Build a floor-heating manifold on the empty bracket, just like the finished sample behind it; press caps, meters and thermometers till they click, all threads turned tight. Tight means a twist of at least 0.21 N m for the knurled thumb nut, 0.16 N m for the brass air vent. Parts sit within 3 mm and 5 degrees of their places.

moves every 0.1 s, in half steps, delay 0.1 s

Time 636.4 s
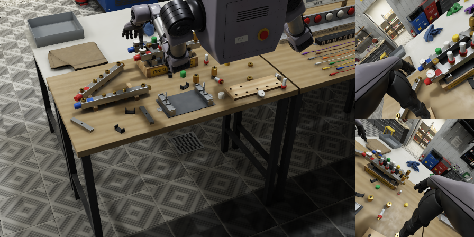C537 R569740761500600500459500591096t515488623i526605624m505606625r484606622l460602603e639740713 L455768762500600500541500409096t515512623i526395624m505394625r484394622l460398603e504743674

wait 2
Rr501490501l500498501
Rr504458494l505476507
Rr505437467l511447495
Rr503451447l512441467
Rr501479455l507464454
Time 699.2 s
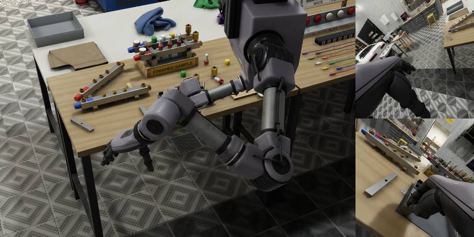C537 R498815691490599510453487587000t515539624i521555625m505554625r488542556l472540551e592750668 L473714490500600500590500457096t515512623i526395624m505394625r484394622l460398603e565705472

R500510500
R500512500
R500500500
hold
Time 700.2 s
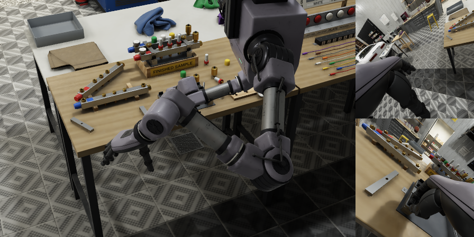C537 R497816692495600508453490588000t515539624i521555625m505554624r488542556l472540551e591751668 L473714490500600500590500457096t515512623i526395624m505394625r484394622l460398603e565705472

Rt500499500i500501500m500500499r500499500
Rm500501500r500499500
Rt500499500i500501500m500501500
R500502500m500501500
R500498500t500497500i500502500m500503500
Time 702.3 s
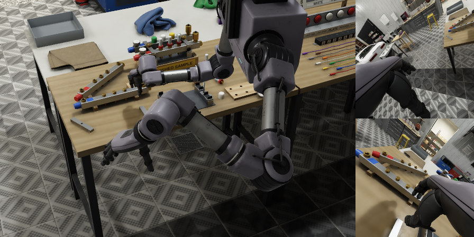C537 R453801708498600504455495589054t515512624i524581625m505582625r489540566l473538559e548755683 L473714490500600500590500457096t515512623i526395624m505394625r484394622l460398603e565705472

R400512536497502500500
R414514530
R431516525500500500500
R458518515500500500500
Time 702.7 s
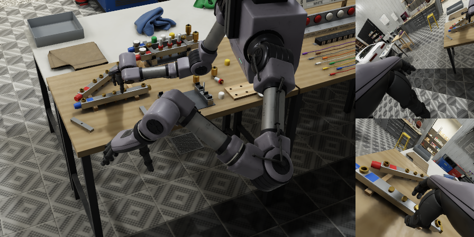C537 R432803716499600502456498590054t515512624i524581625m505582625r489540566l473538559e525750682 L473714490500600500590500457096t515512623i526395624m505394625r484394622l460398603e565705472

R480514506
hold
R499502499
hold
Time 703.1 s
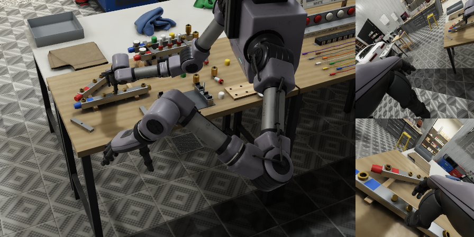C537 R426806718499600502456498590054t515512624i524581625m505582625r489540566l473538559e518747681 L473714490500600500590500457096t515512623i526395624m505394625r484394622l460398603e565705472

hold
hold
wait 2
R501506499
R501514499t500503500i500498500m500499500
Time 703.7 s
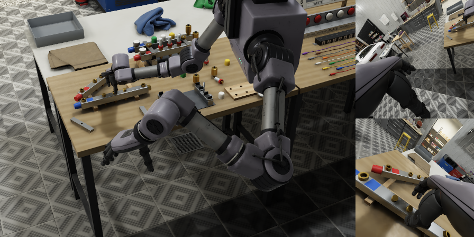C537 R426806718499600502456498590054t515512624i524581625m505582625r489540566l473538559e518747681 L473714490500600500590500457096t515512623i526395624m505394625r484394622l460398603e565705472

R501530499t500506500i500495500m500496500
R500540497
R500542497i500496500m500496500
R499534499t500503500m500499500
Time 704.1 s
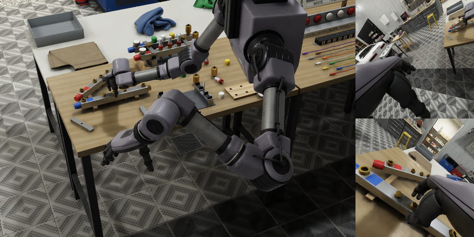C537 R427813717499600502456498590045t515517624i523577625m505578625r489540566l473538559e517747680 L473714490500600500590500457096t515512623i526395624m505394625r484394622l460398603e565705472

R500522500t501514498i499493499m500494499r500500498l500500498
R500512500t500501500i500498500m500498500r500500501l500500501
Rt500501501i500496501m500496501r500500501l500500501
Rt500495501i500502501m500497501
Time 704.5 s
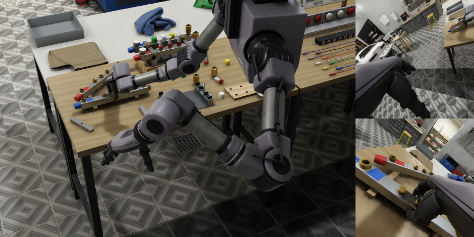C537 R426817717499600502456498590035t515523624i523572625m505574624r489540566l473538559e515746678 L473714490500600500590500457096t515512623i526395624m505394625r484394622l460398603e565705472

Rm500496500
Rt500498500m500495500
Rm500495500
Rt500509499i500494499m500497499r500500499l500500499
Rt502522494i499487497m500492496r500500497l500500497
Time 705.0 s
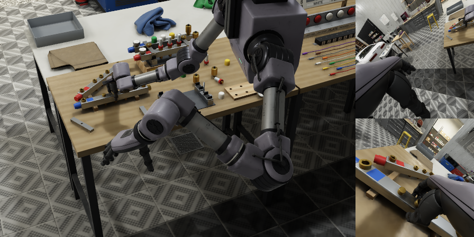C537 R426817717499600502456498590037t515520624i523574626m505570625r489540566l473538560e515746678 L473714490500600500590500457096t515512623i526395624m505394625r484394622l460398603e565705472

Rt503533489i499483495m500486494
Rt503531489i499484496m500484494r500500497l500500498
R500496500t503531488i499483495m500483493r500500497l500500498
R500490500r500500497l500500498
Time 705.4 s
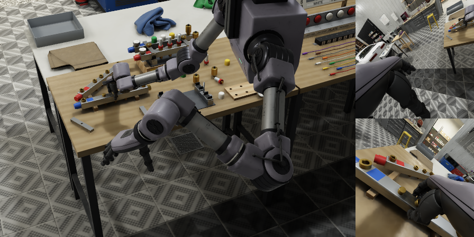C537 R426817717499600502456498590028t515526624i522569625m505569625r489540563l473538557e515746678 L473714490500600500590500457096t515512623i526395624m505394625r484394622l460398603e565705472

R500474500m500483493r500500497l500500498
R497454503r500501497l500500498
R496440504
R496434501t504531488r500501498l500501498
